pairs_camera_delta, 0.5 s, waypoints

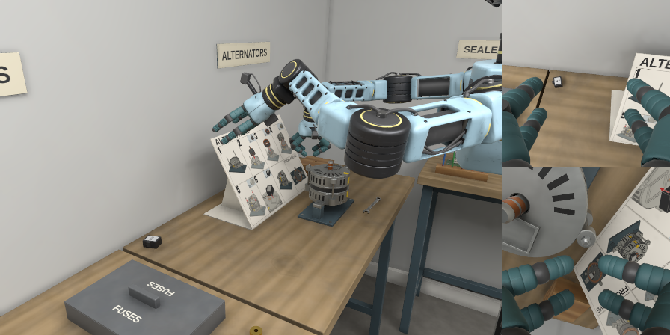R 195 -40 1265, 0 87 50, -100 0 1, 19, tips 19 -18 109, 19 18 109, -19 19 108, -19 -19 108. L -50 -98 961, -71 46 53, 43 -30 85, 82, tips 19 48 131, 19 -51 132, -19 -51 132, -19 51 132. Base. Camera 565, 0 -94 -34

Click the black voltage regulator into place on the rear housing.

R: position x=+8 y=-98 z=-44 rotation rx=+0.3 ry=+0.1 rz=-0.3 grip=+1 thumb thumb_x=+0 thumb_y=+0 thumb_z=+0 index index_x=+0 index_y=+0 index_z=+0 middle middle_x=+0 middle_y=+0 middle_z=+1 ring ring_x=+0 ring_y=+0 ring_z=+1 | L: position x=+0 y=+0 z=+0 grip=-25 thumb thumb_x=+0 thumb_y=-13 thumb_z=+0 index index_x=+0 index_y=+10 index_z=+0 middle middle_x=+0 middle_y=+9 middle_z=-1 ring ring_x=+0 ring_y=-11 ring_z=+0 | base forward=+0 left=+0 turn_left=+0.0
